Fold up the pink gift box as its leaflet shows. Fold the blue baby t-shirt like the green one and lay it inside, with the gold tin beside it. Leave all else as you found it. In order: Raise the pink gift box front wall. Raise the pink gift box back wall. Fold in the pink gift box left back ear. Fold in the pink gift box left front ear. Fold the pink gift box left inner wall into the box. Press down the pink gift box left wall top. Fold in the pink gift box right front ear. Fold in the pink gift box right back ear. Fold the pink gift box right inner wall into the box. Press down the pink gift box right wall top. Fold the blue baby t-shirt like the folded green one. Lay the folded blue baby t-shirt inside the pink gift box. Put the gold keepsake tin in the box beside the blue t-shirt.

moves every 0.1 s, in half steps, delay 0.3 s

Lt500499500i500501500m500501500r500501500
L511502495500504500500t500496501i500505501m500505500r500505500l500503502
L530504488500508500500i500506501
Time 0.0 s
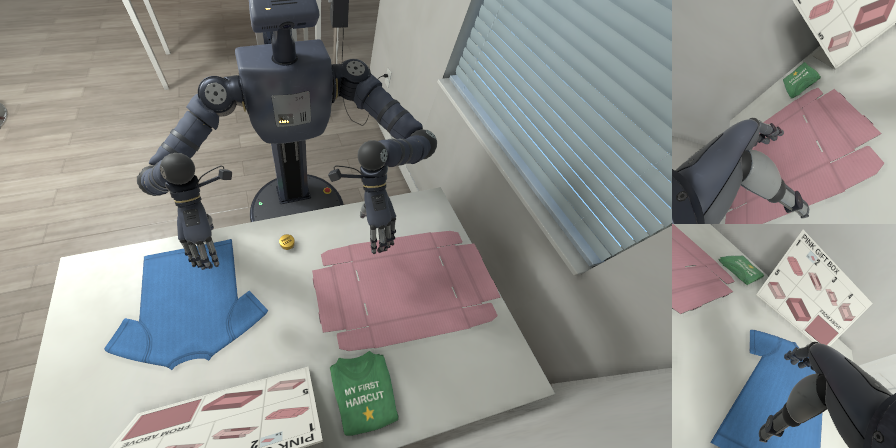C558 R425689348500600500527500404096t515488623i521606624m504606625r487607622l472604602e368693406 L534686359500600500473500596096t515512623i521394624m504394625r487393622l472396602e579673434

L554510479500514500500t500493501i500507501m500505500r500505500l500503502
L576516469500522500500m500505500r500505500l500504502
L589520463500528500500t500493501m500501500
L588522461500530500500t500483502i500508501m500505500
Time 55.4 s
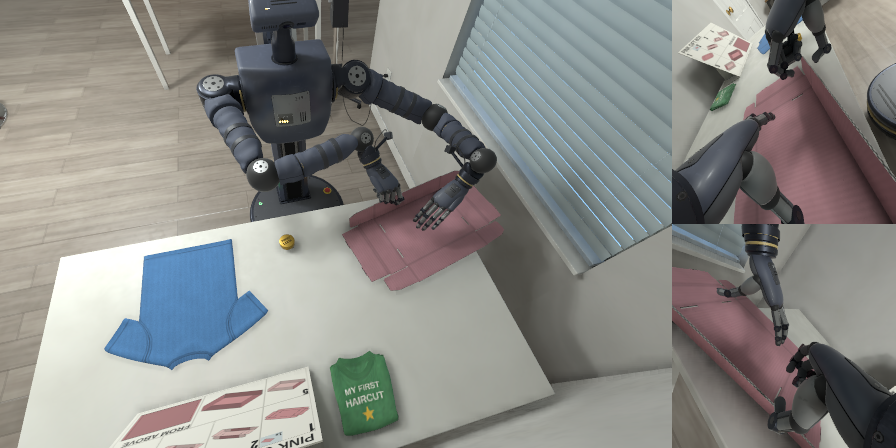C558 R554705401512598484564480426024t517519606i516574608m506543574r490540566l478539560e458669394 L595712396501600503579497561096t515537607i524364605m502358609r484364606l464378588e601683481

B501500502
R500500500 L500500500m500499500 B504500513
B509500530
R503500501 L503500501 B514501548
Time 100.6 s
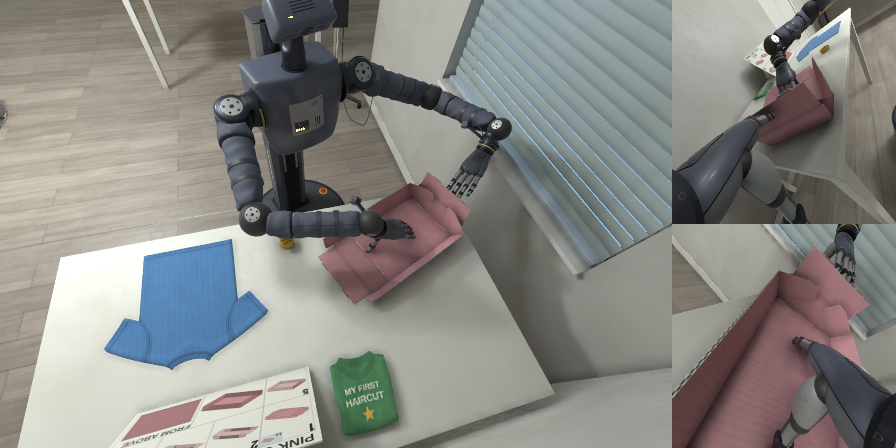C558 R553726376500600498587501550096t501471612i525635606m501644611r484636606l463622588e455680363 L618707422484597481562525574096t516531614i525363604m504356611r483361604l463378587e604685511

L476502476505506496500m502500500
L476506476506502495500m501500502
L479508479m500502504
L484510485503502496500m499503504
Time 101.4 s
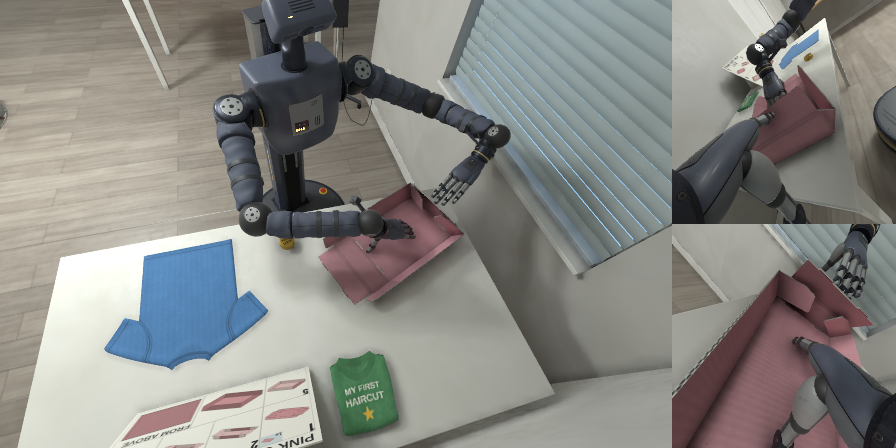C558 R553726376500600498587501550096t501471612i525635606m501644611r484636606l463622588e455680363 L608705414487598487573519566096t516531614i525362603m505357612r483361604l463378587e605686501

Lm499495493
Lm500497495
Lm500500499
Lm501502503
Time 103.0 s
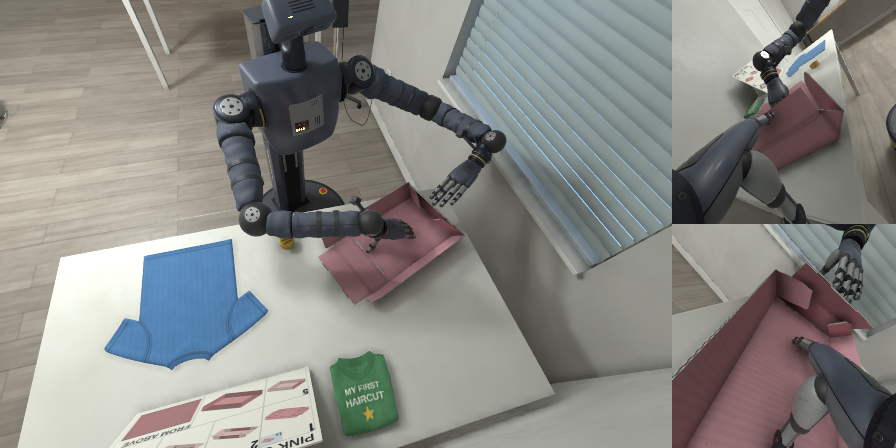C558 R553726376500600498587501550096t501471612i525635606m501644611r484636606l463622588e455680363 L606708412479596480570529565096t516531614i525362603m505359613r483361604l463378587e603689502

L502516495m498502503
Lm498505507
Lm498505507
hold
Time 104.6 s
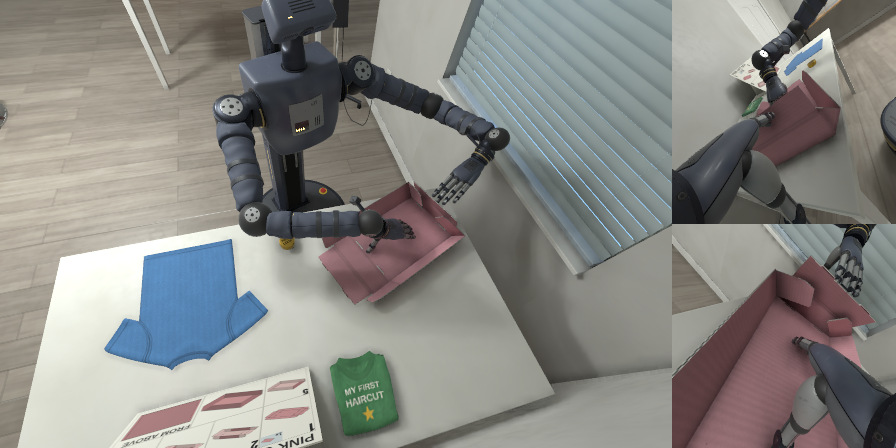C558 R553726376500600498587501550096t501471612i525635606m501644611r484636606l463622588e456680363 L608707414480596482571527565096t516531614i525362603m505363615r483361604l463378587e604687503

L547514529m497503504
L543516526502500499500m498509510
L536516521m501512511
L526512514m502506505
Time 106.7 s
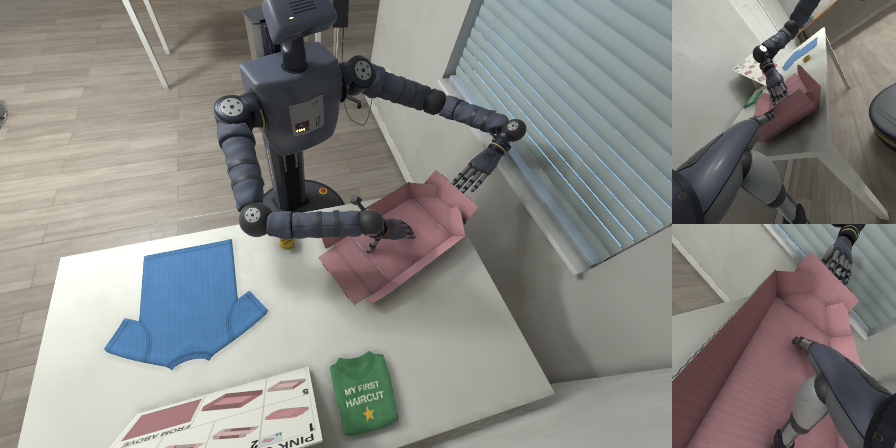C558 R553725375499600498587502550096t500473613i525635606m500643612r484636606l463622588e456680363 L628709428481597483572526565096t516531614i525362603m504356611r483361604l463378587e605684505

R500498500t503498500m498500501
Rm496499502
Ri499498502m498498502r500498502l500500499 L500500500
Ri498493506m499486509r502485510l504493507
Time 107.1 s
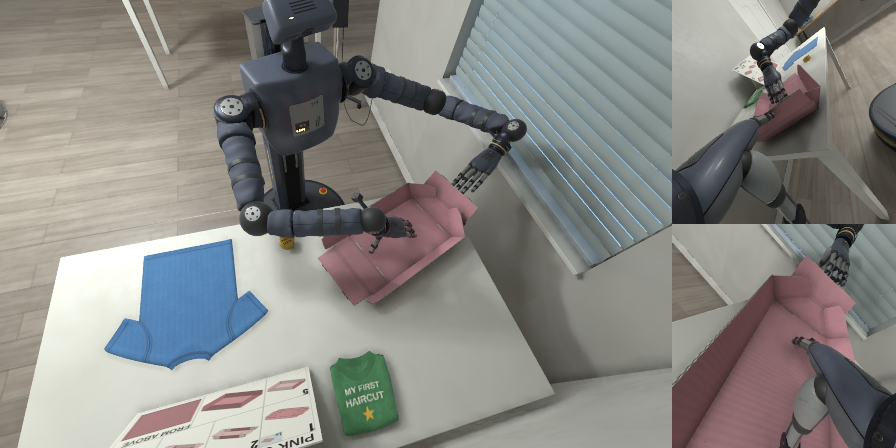C558 R553722375497600498587504550096t491474612i525635606m509644610r484636606l463622588e456678363 L628709428481597483572526565096t516531614i525362603m504356611r483361604l463378587e605684505

Ri498493506m499484510l505491508
Ri498491507m499485509r502485509l505491508
Ri498490507m499489505r501490505
Ri499489507m500493502
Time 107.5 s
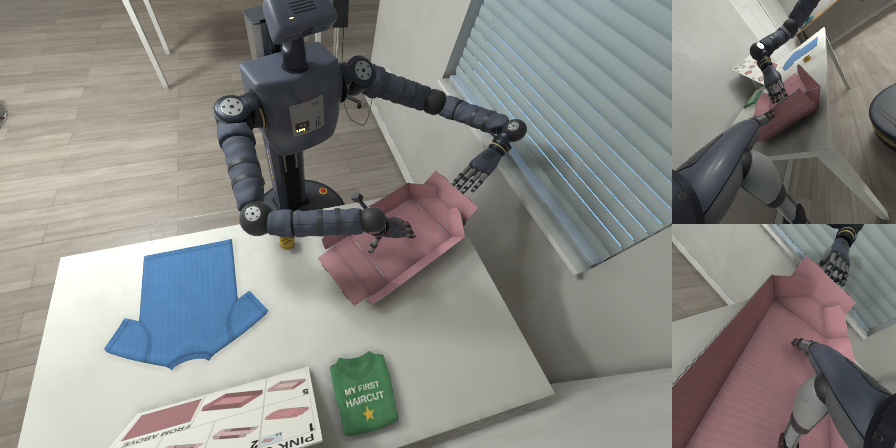C558 R553721375497600498587504550096t493474612i524633608m505639614r485632609l464619590e456678363 L628709428481597483572526565096t516531614i525362603m504356611r483361604l463378587e605684505

Ri499489506m500495501
Rm500495500
Ri500496502m500494501
Rm500495500
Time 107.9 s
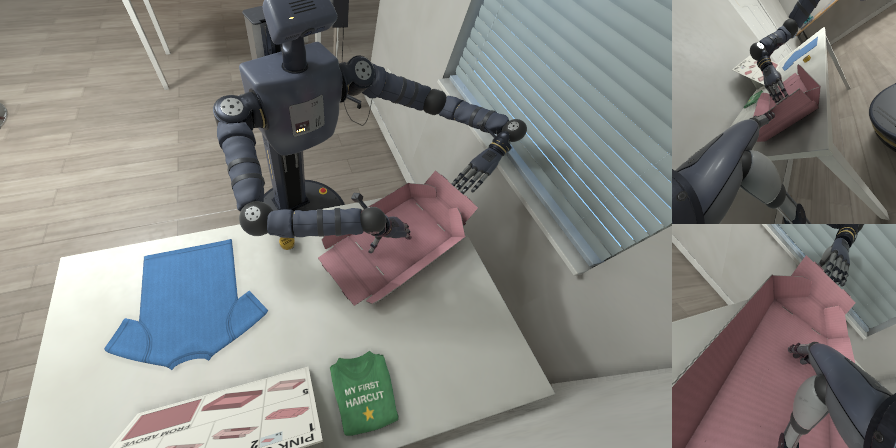C558 R553721375497600498587504550096t493474612i522619618m504621624r487615619l470609599e456678363 L628709428481597483572526565096t516531614i525362603m504356611r483361604l463378587e605684505

Rm500493501
Rm500493501
Rm500493501
Rm501496501
R505496497501504497500m501499501
R512486492502508495500m501503501
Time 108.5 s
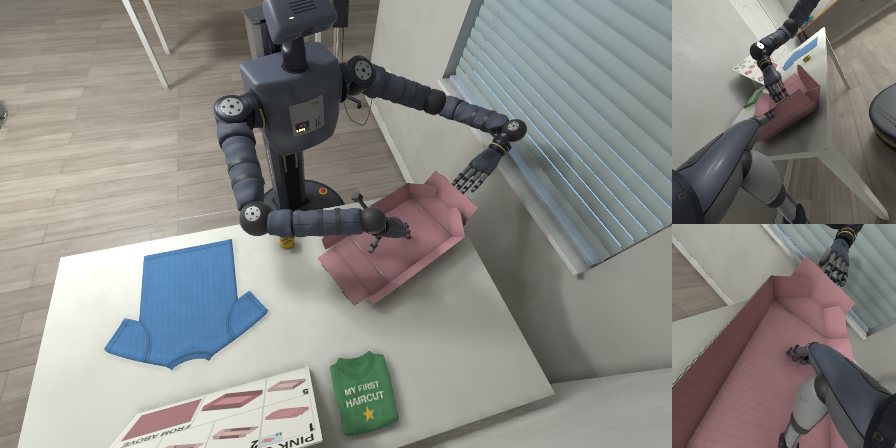C558 R553721375497600498587503550096t493474612i522613621m504612624r487615619l470609599e456678363 L628709428481597483572526565096t516531614i525362603m504356611r483361604l463378587e605684505

R523472487506514489500m500505500
R532460483507522481500
R535456479508526479500m499501499
R532458479508528479500
R527470478508528479500
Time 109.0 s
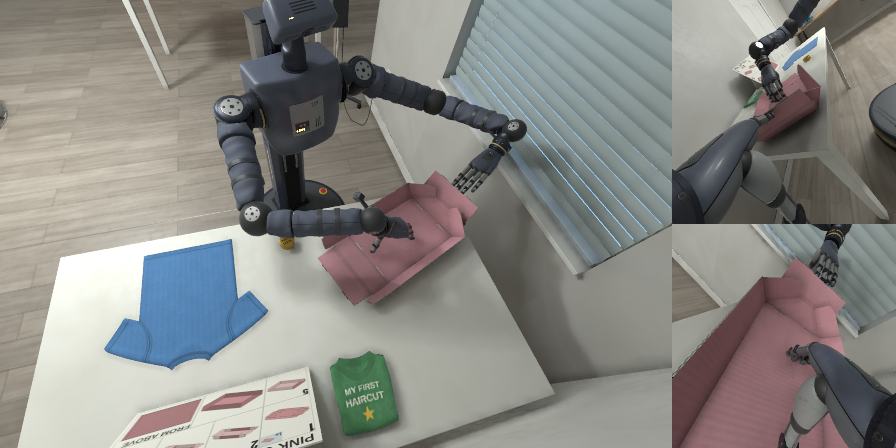C558 R556718373502600500590498545096t493474612i522613621m505614625r487614619l470609599e456677363 L628709428481597483572526565096t516531614i525362603m504356611r483361604l463378587e605684505

R522484481506528480500
R518494481504532485500
R517498483500534491500
R515500484500536496500e499494498
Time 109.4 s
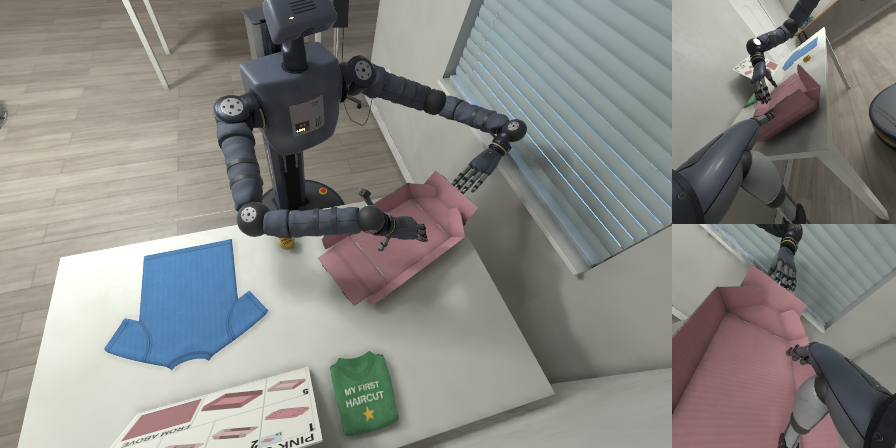C558 R563710370516599504595484528096t493474612i522613621m504615624r487614619l470609599e454678362 L628709428481597483572526565096t516531614i525362603m504356611r483361604l463378587e605684505

R515500484498536496500e504490498
R512500483498536496500
R513500485498536496500
R511502486498536496500
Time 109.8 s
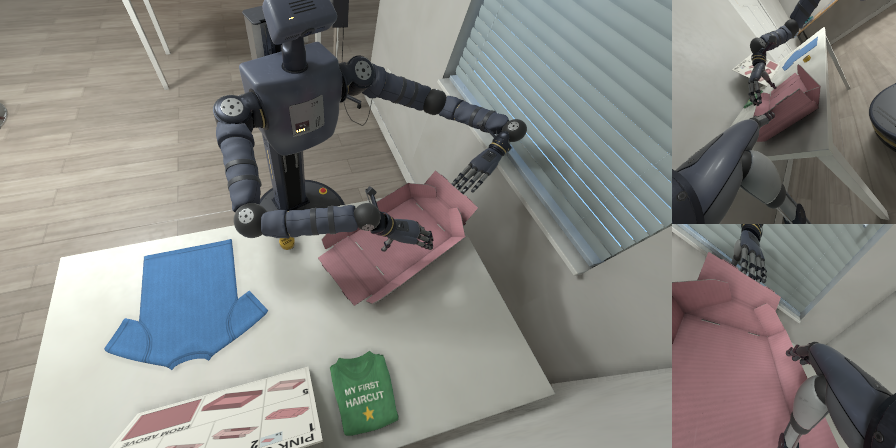C558 R567709365526597500597474501096t493474612i522613621m504615624r487614619l470609599e452678362 L628709428481597483572526565096t516531614i525362603m504356611r483361604l463378587e605684505

R511500486500536496500
R511500486500536496500
R509500487498536496500
R508502489498536496500
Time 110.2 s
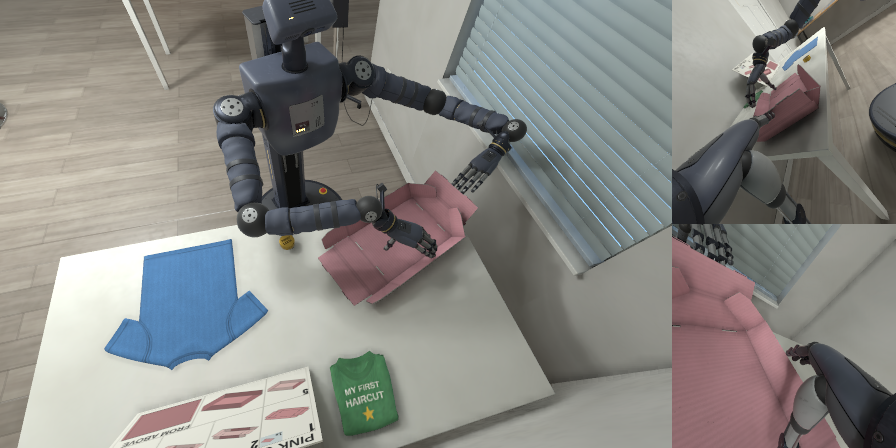C558 R570709361527596493594472479096t493474612i522613621m504615624r487614619l470609599e455679363 L628709428481597483572526565096t516531614i525362603m504356611r483361604l463378587e605684505

R506502489498536496500
R505500491499530498500
R502500495499520498500
R501500497499512498500
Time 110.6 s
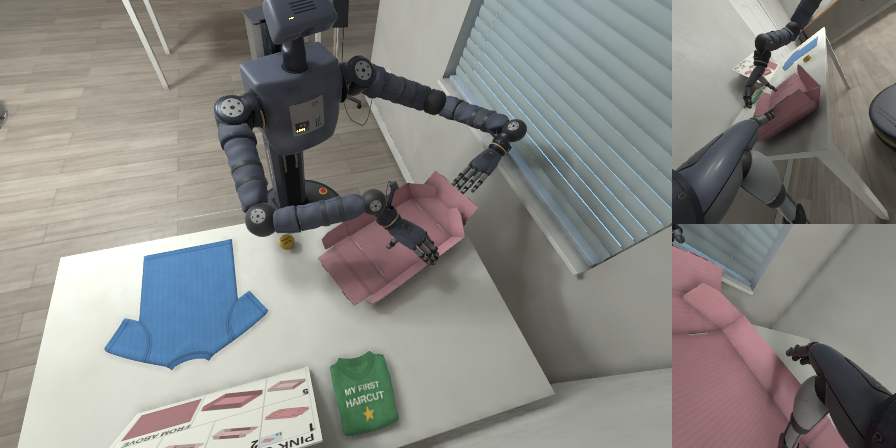C558 R572709358527595484582469452096t493474612i522613621m504615624r487614619l470609599e459683365 L628709428481597483572526565096t516531614i525362603m504356611r483361604l463378587e605684505

hold
hold
Rt507498501
Rt519497503
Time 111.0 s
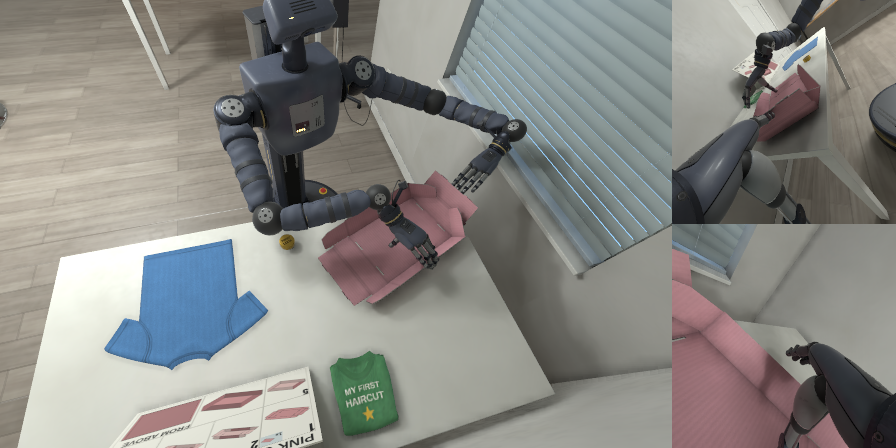C558 R573709356525594479572467439096t493474612i522613621m504615624r487614619l470609599e463684367 L628709428481597483572526565096t516531614i525362603m504356611r483361604l463378587e605684505

Rt519497502
Rt519497501
Rt517496498
hold
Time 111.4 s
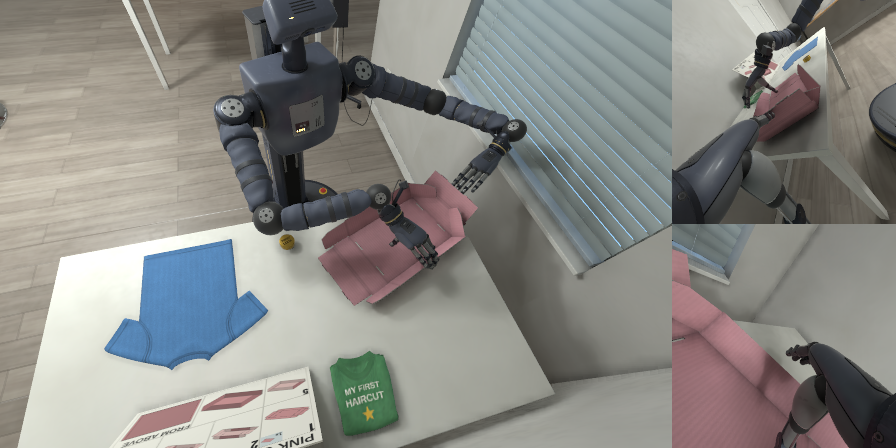C558 R573709356525594479572467439096t497473613i522613621m504615624r487614619l470609599e463684367 L628709428481597483572526565096t516531614i525362603m504356611r483361604l463378587e605684505

Rt507498499
hold
hold
R499504498
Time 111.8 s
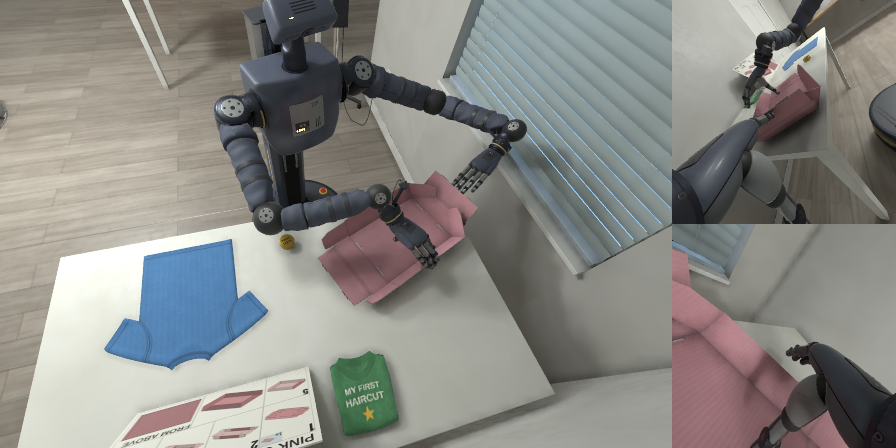C558 R573709356525594479572467439096t522470615i522613621m504615624r487614619l470609599e463684367 L628709428481597483572526565096t516531614i525362603m504356611r483361604l463378587e605684505

R499510498
R501518497e500500500
R502522499
R501522497
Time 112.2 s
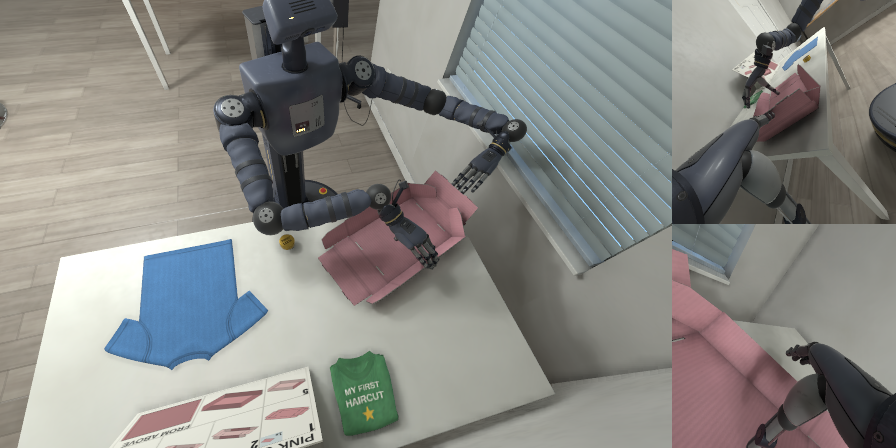C558 R573709356525594479572467439096t526471616i522613621m504615624r487614619l470609599e463684367 L628709428481597483572526565096t516531614i525362603m504356611r483361604l463378587e605684505

R501524497
R501518497
R502512499
R500506500
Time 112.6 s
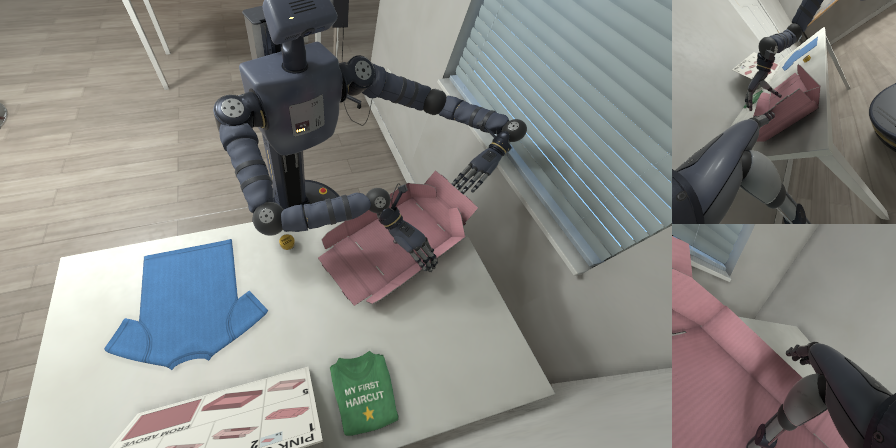C558 R573714356525594479572467439096t526471616i522613621m504615624r487614619l470609599e463686368 L628709428481597483572526565096t516531614i525362603m504356611r483361604l463378587e605684505

hold
hold
hold
R500502500
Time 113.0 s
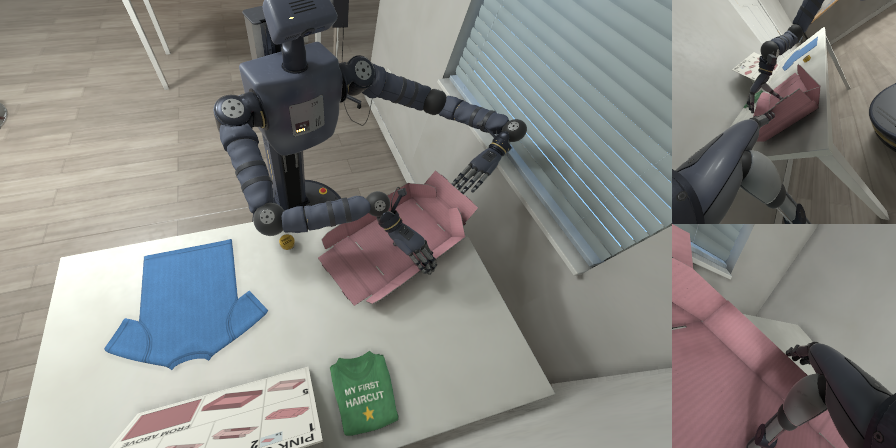C558 R573717356525594479572467439096t526471616i522613621m504615624r487614619l470609599e463687368 L628709428481597483572526565096t516531614i525362603m504356611r483361604l463378587e605684505

R500508500
R500512500
R500514500
R500516500t499496497
Ri500498501
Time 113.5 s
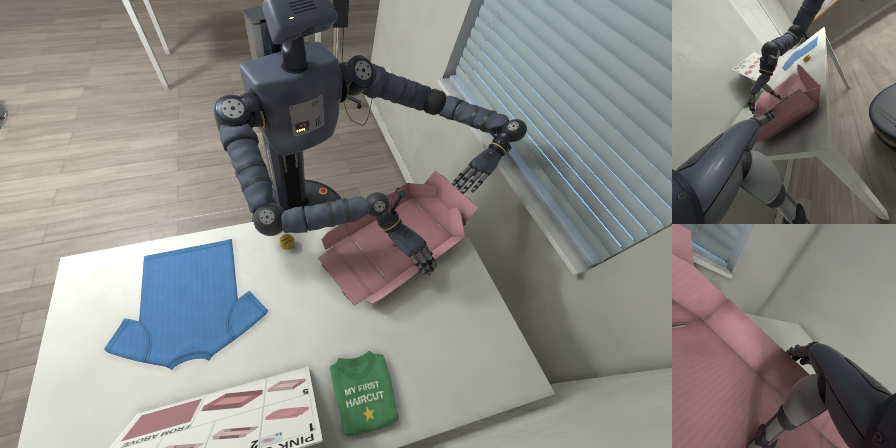C558 R573718356526594479572467439096t526471616i522614621m504615624r487614619l470609599e463688368 L628709428481597483572526565096t516531614i525362603m504356611r483361604l463378587e605684505

R498518501t500496497i500497501
Rt497496497
R496516502498500501500t492498498i500496502
R497516499t491500500i500495503
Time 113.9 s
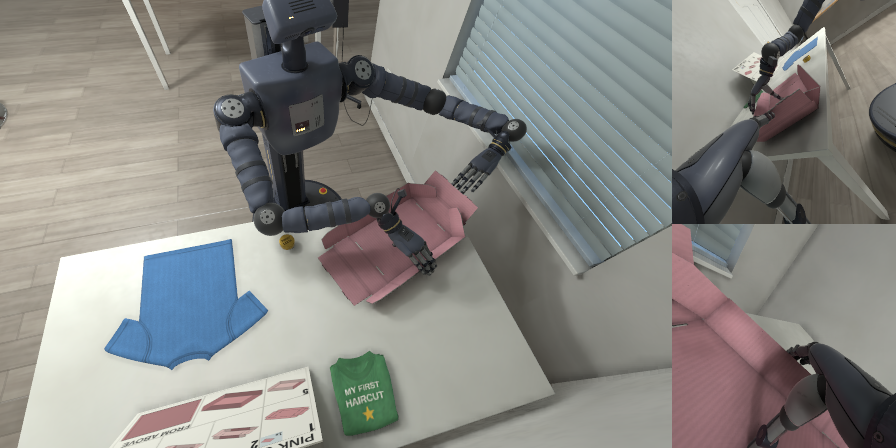C558 R574718356525595480572468439096t525469614i522614621m504615624r487614619l470609599e463688369 L628709428481597483572526565096t516531614i525362603m504356611r483361604l463378587e605684505

Rt495503502i500493503
Rt498506504i500494502
R496516497t498509506i501494502
Rt498510506i501495502
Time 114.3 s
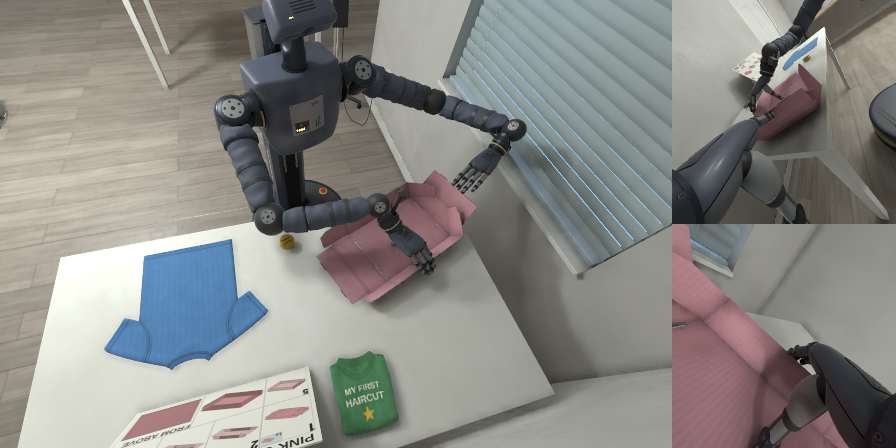C558 R574719356525595480572468439096t523467612i521611622m504615624r487614619l470609599e463688369 L628709428481597483572526565096t516531614i525362603m504356611r483361604l463378587e605684505

Rt496510505i501493503
Rt492510505i500488504m500490501r501491502l502496503
Rt492509504m500483503r500486504l502490506
Rt493509504m500483503r500483504l502490506
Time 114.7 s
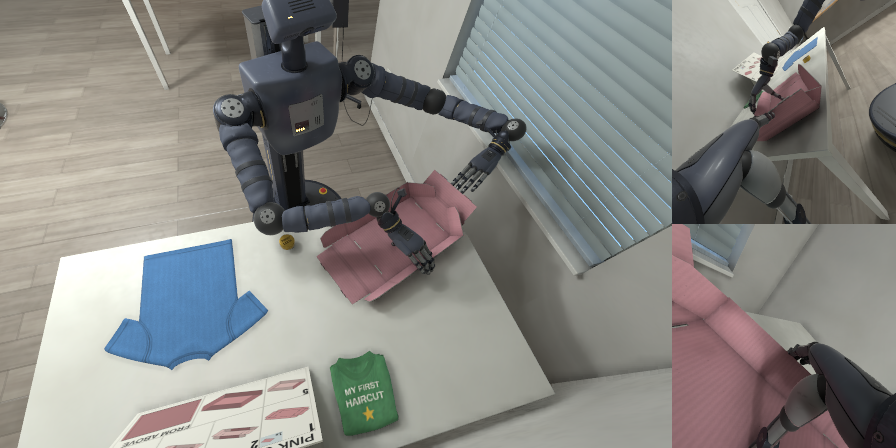C558 R573719356524595480573469439096t524469614i522611622m504615624r487614619l470609599e463688369 L628709428481597483572526565096t516531614i525362603m504356611r483361604l463378587e605684505

Rt494509504i500490503m500483501r500483503l501491505
Rm500485500r500486501
Rt495509504m500488499r500490500
Rt495508503m500489498r500493499
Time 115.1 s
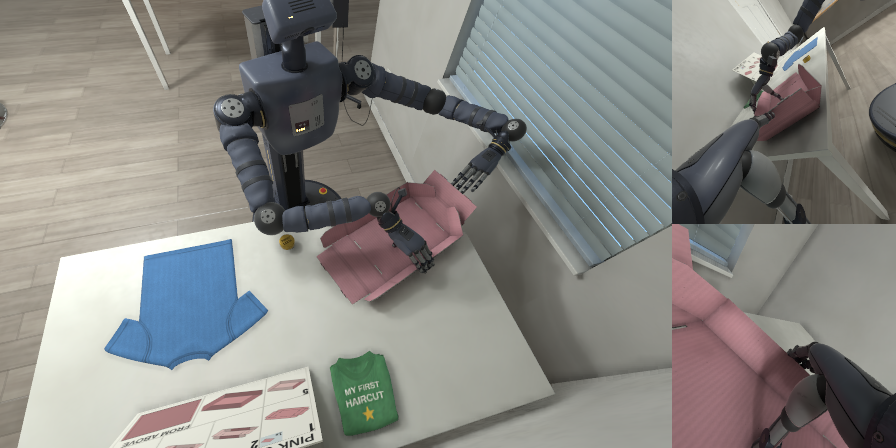C558 R573718356525595480572468439096t520473616i522607623m504598627r487599623l472599605e464688369 L628709428481597483572526565096t516531614i525362603m504356611r483361604l463378587e605684505

Rt496506502m500487498r501492499
hold
Rt489494496m500499500r500496498
Rt484494495i500493502m500505501
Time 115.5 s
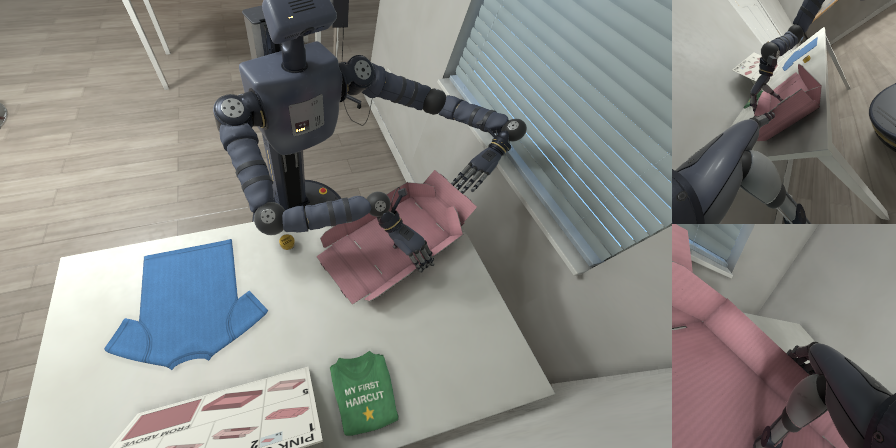C558 R574718356525595480572468439096t518476618i522605624m504587626r487587623l472595607e464688369 L628709428481597483572526565096t516531614i525362603m504356611r483361604l463378587e605684505

Rt482494494i500492502m501510501r500500499
Rt484495493i500491502m500504500
Rt487497493i500496501m500499500r500499500
Ri500496500m499488500r499490501
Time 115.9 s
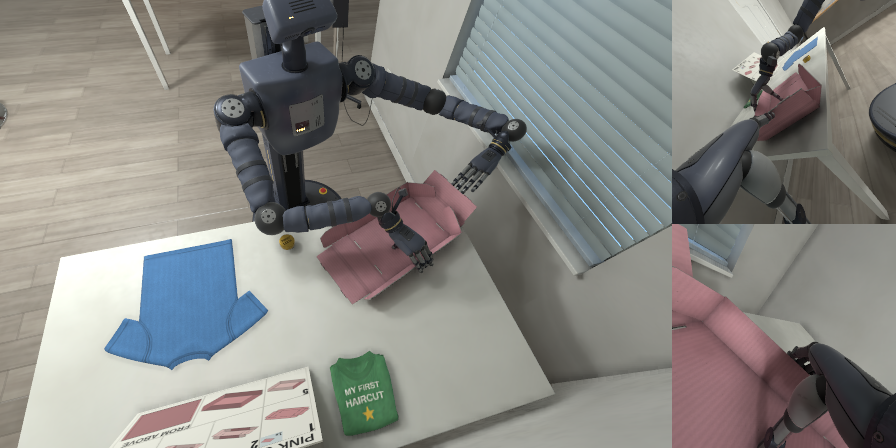C558 R574718356525595480572468439096t511473616i522601625m504583625r487580621l472595607e464688369 L628709428481597483572526565096t516531614i525362603m504356611r483361604l463378587e605684505

Rt498500499m499490502
Rt510501504m500490501r499491501
Rt511504507i500499500m500489500r500490500
Rt512506507m501488499r501489499
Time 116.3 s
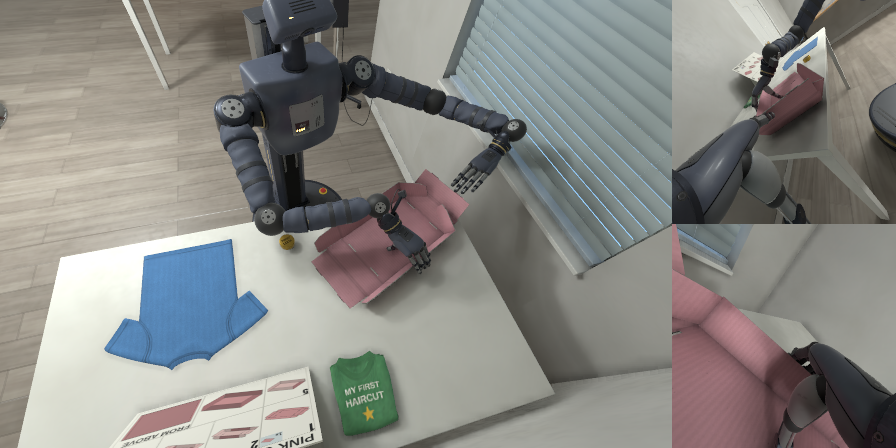C558 R573720356524595480572468439096t498468608i521595627m504579626r487576622l472595607e464688369 L628709428481597483572526565096t516531614i525362603m504356611r483361604l463378587e605684505

Rt514508507m500490499
Rt519510507r501489498
Rt518512507r501489498
Rt509511507m501497499r501489498
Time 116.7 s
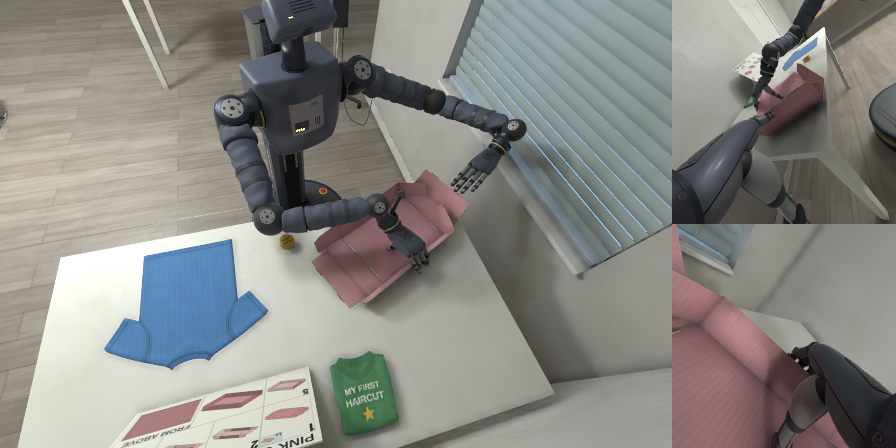C558 R573719356524595480573469439096t502469612i521593626m504568626r487566622l472595607e463688369 L628709428481597483572526565096t516531614i525362603m504356611r483361604l463378587e605684505

Rt500509505m501497498r501490497
Rt494511504m500499499r501493496
Rt492506502m500501500r500498497
hold
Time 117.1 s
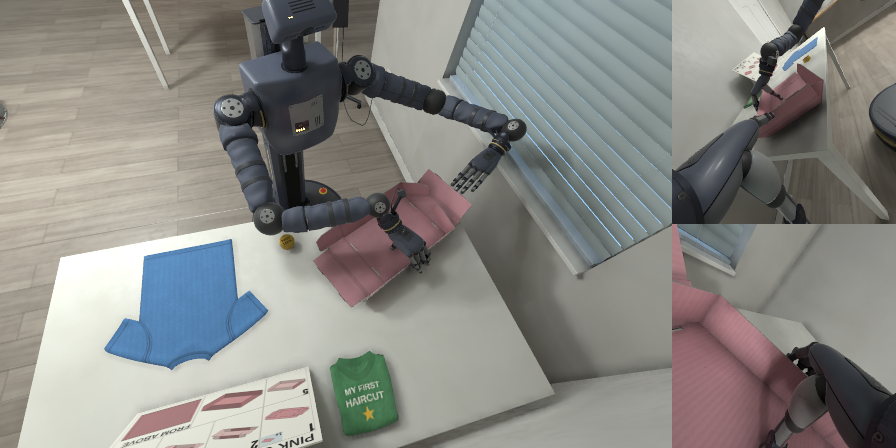C558 R573718356523595481574470440088t512474617i521593626m504562626r488557622l472595607e463687369 L628709428481597483572526565096t516531614i525362603m504356611r483361604l463378587e605684505

hold
R500520496
R500524496
R498528496t494495496r500506503
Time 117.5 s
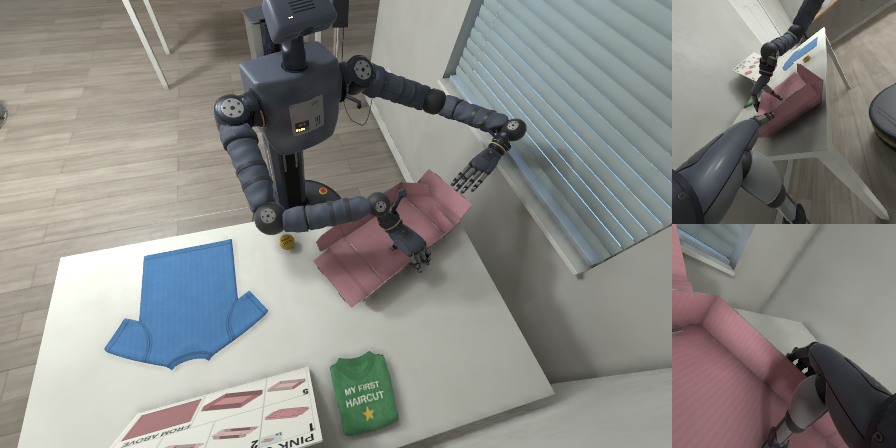C558 R573719356523595481573470439087t508476617i521593626m504562625r488557620l472595607e464687369 L628709428481597483572526565096t516531614i525362603m504356611r483361604l463378587e605684505

R497530495t494495495r500509504
R497532495t493495495r500510504
Rt493497496r500502501
R496528495t493500498r500496498
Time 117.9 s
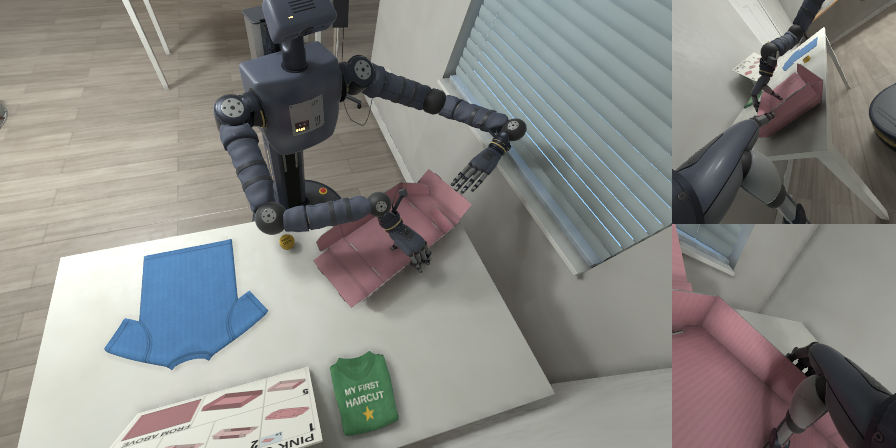C558 R574719356523595481573470439088t505474616i521593626m504562625r488560622l472595607e464688369 L628709428481597483572526565096t516531614i525362603m504356611r483361604l463378587e605684505

R499502498500500500500t492502499
Rt490505499r500496498
Rt495506501
Rt505500502
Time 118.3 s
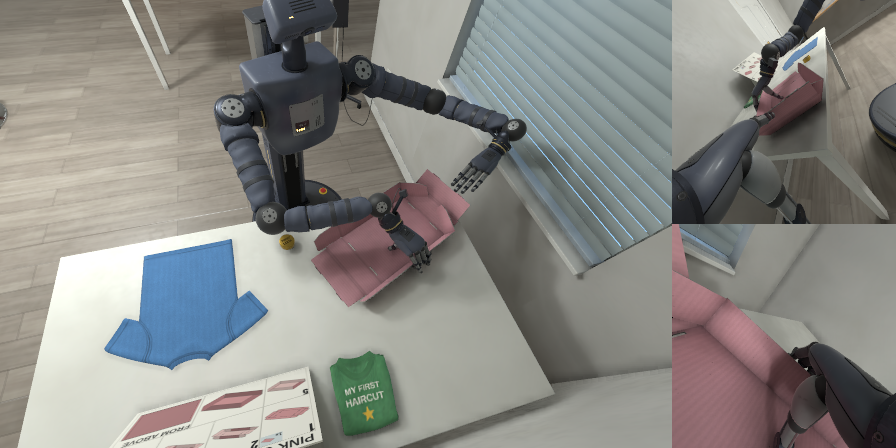C558 R574720357522596481573471438093t498469611i521593626m504562625r488563623l472595607e465688369 L628709428481597483572526565096t516531614i525362603m504356611r483361604l463378587e605684505

R500498500t513499504
Rr500499500
R503502501t532495501 L501502502
Rt533496499
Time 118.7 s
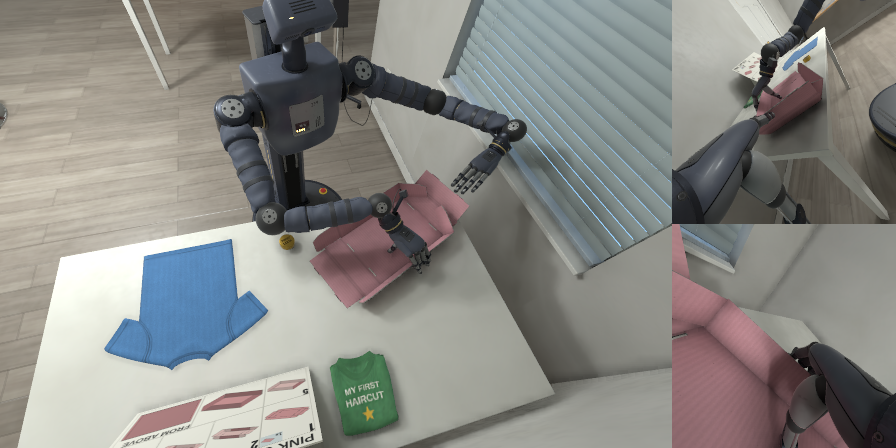C558 R574720356522596481573471438089t493474612i521593626m504562625r488561622l472595607e464688369 L628709428481597483572526565096t516531614i525362603m504356611r483361604l463378587e605684505

Rt532497498
Rt523500497
Rt508501500
Rt503502502
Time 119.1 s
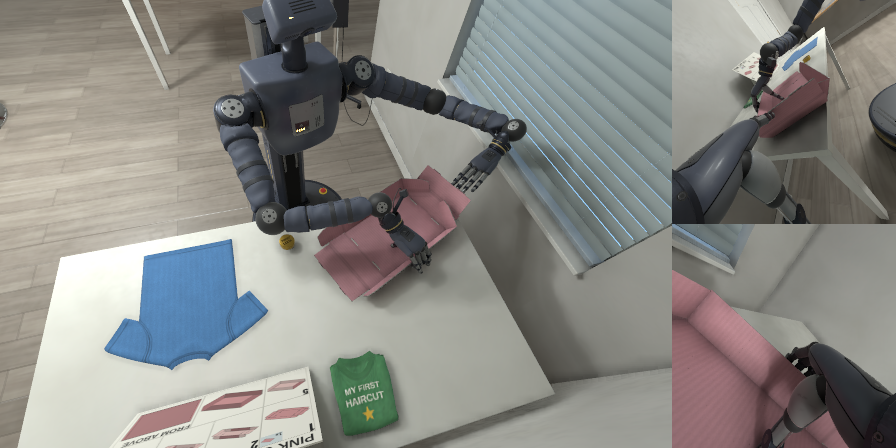C558 R574719356522596481573471439094t522469614i521593626m504562625r488560622l472595607e465687369 L628709428481597483572526565096t516531614i525362603m504356611r483361604l463378587e605684505

R501504502t500503503 L499500498
Rt496504503
Rt490504503
Rt490505503
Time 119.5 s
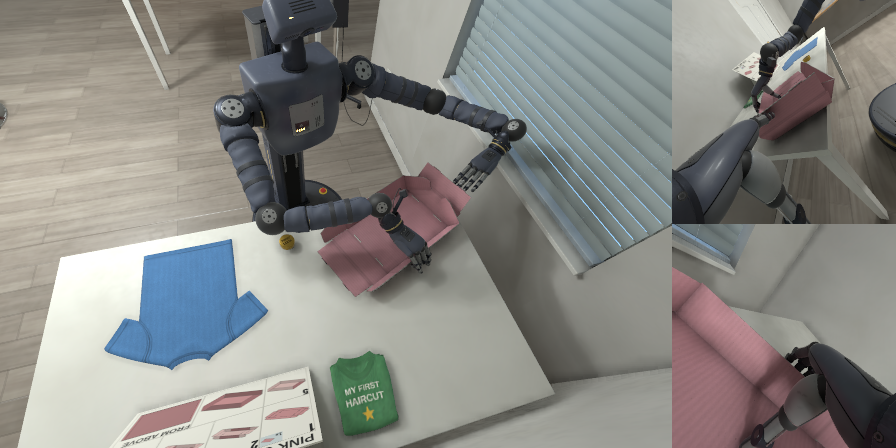C558 R574719356523596481573471439094t534469613i521593626m504562625r488560622l472595607e464688369 L628709428481597483572526565096t516531614i525362603m504356611r483361604l463378587e605684505

Rt493506504
Rt497507504
Rt499507504
R500510496t497506503
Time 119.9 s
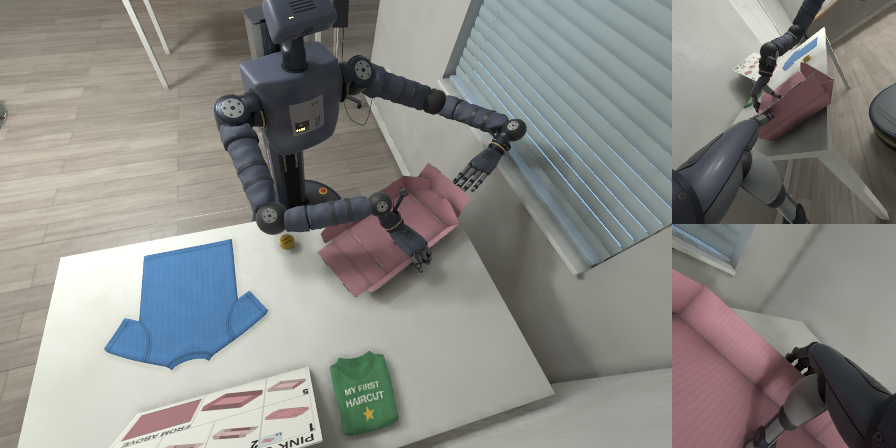C558 R574719357523596482573471438091t529471615i521593626m504562625r488560622l472595607e465687369 L628709428481597483572526565096t516531614i525362603m504356611r483361604l463378587e605684505

R500514496t497504502
R500518496t496501501
R500520496t497500500
R500522496t497499499
R498522496t496496497
R496522497t499496497
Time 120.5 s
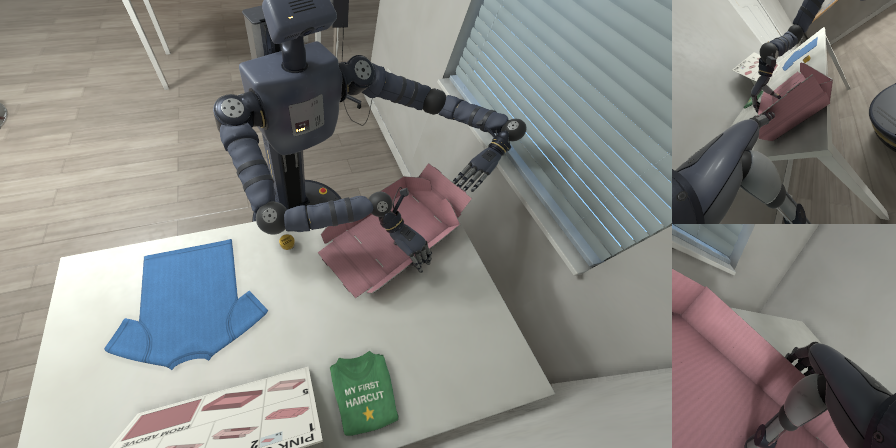C558 R574719357522596482573471438090t528473616i521593626m504562625r488560622l472595607e465687369 L628709428481597483572526565096t516531614i525362603m504356611r483361604l463378587e605684505

R496522497t502496498
Rt504497498 L501500497
Rt502497498
R498520501t495499499
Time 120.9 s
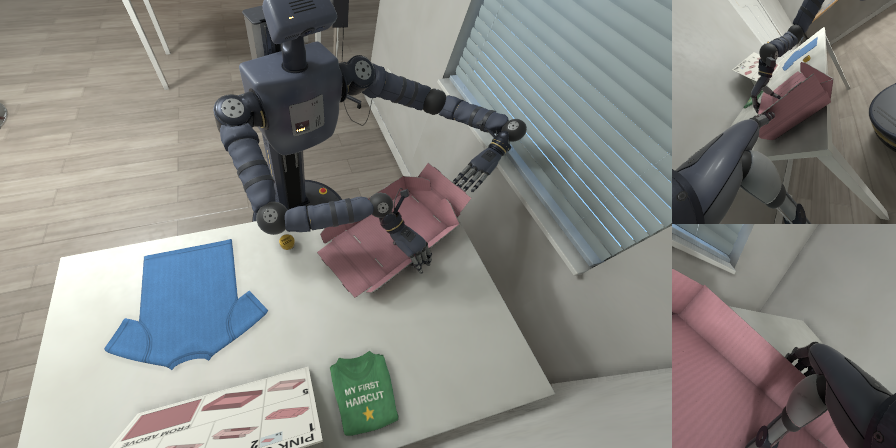C558 R574719356522596483573472438094t528469613i521593626m504562625r488560622l472595607e465688369 L628709428481597483572526565096t516531614i525362603m504356611r483361604l463378587e605684505

Rt495500500
Rt496503502
Rt501504503
Rt503506504
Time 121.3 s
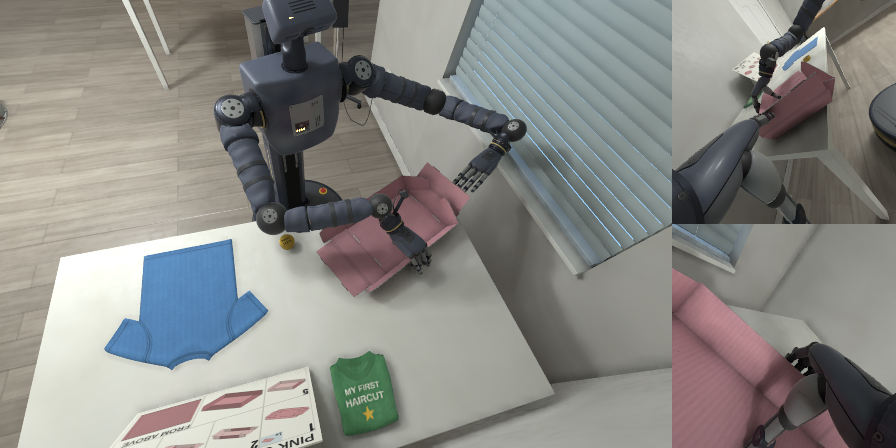C558 R574720356522596483573472438096t531466611i521593626m504562625r488560622l472595607e465688369 L628709428481597483572526565096t516531614i525362603m504356611r483361604l463378587e605684505

R499516498t504506504
R501516497t500506504
R505510496t496504503
R506500495t494505503
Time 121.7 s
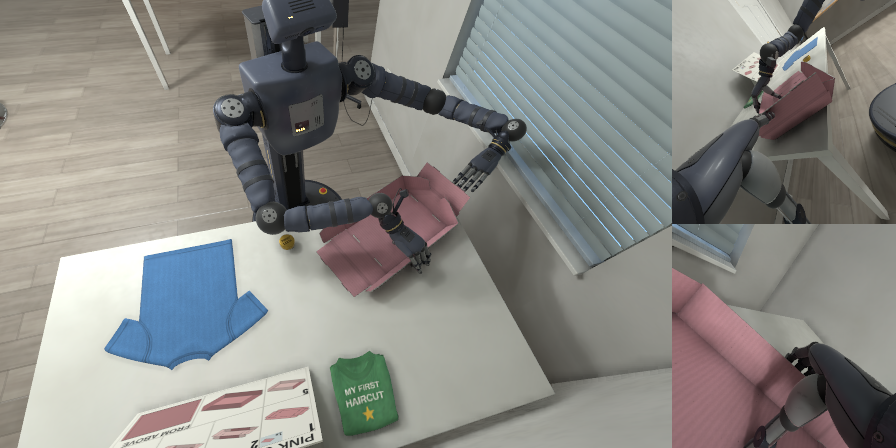C558 R573720356522596483574473438094t530468613i521593626m504562625r488560622l472595607e465688369 L628709428481597483572526565096t516531614i525362603m504356611r483361604l463378587e605684505

R506486493t493505503 L502502499
R505472491t495505503
R504458494t500502501
R503450496t508496498
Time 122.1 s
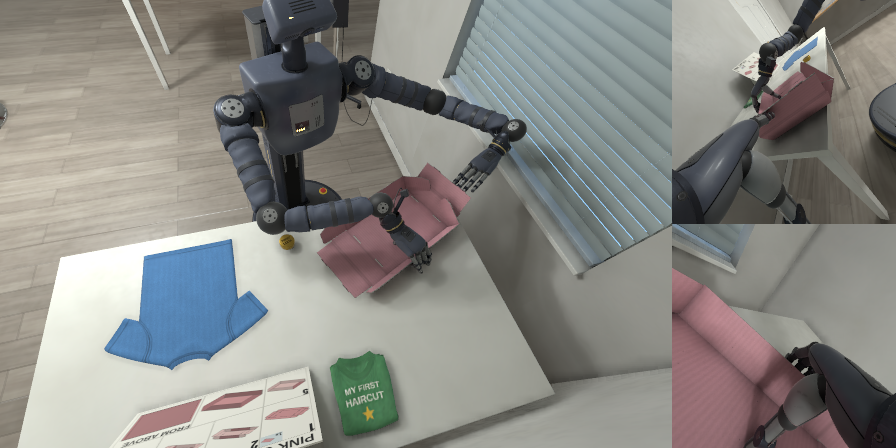C558 R574719356522596483574472438091t528471615i521593626m504562625r488560622l472595607e465687369 L628709428481597483572526565096t516531614i525362603m504356611r483361604l463378587e605684505

R503450496t510494496
R505460496t508493495
R503474496
hold
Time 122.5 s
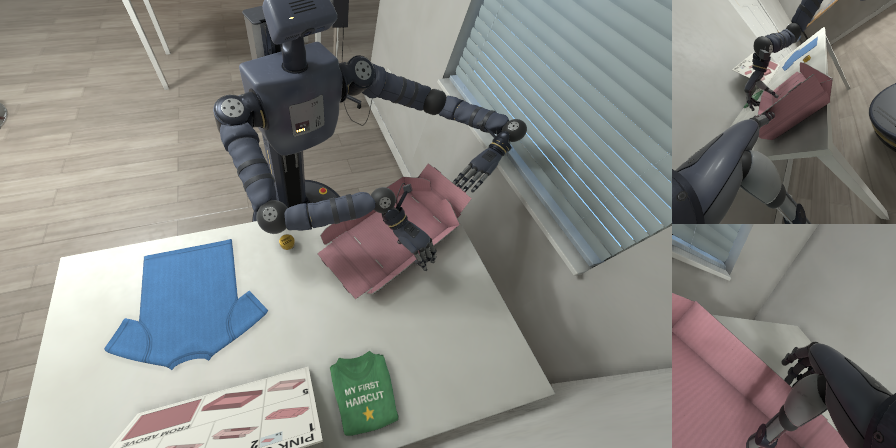C558 R575710355523595481573470439087t529475618i521593626m504562625r488560622l472595607e466684369 L628709428481597483572526565096t516531614i525362603m504356611r483361604l463378587e605684505

hold
hold
hold
Rt509500498i500506499m500505500r500506500l500504498
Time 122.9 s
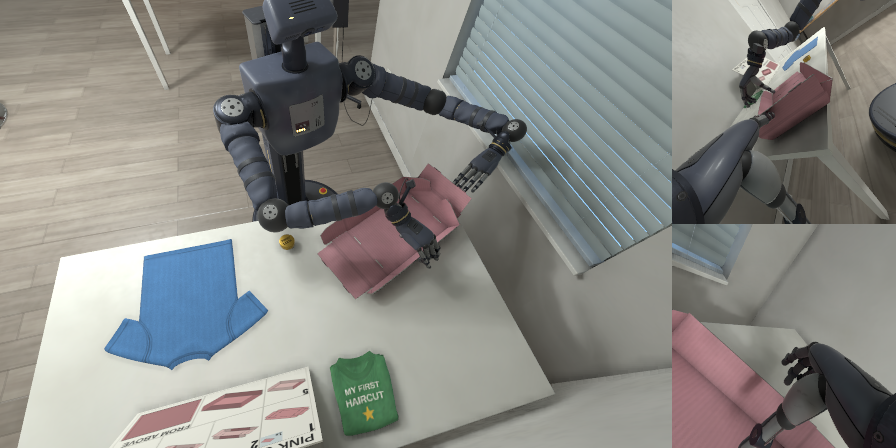C558 R575705354523595481573470439095t535468612i521593626m504562625r488560622l472595607e467681368 L628709428481597483572526565096t516531614i525362603m504356611r483361604l463378587e605684505

Rt491500501i501516496m500510500r501510500l499511495
Rt487500501i502517495m500513502r501515503l498508496
Rt484500502i502516494m500517504r501517503l496508496
Ri502516493m500517503r499517502l496507495
Ri501515492m500517501r499517500
Ri501513492m500518500r498517499l498506495
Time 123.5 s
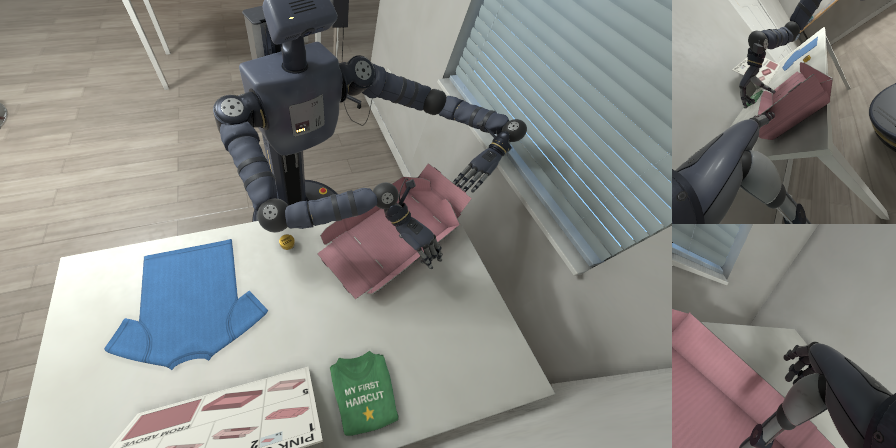C558 R575705354523595481573470439096t530468613i522606623m504571626r488569622l471603603e467681368 L628709428481597483572526565096t516531614i525362603m504356611r483361604l463378587e605684505

Rt499497498m500518499r499517498l497509493
Ri500506496m500518498r499517497l497509492
Ri500506495m500518496r499517495l497508492
Ri501506495m500518495r499517494
